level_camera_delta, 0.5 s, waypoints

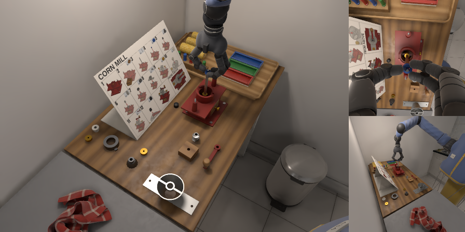R 128 672 770, 0 100 0, 84 0 -54, 12, tips 0 -19 158, 15 15 160, -15 15 160. Base. Camera 873, 0 77 64, 100 0 0

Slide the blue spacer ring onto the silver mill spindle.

R500552500500500500488t500502499i500497498m500497499 B500500500
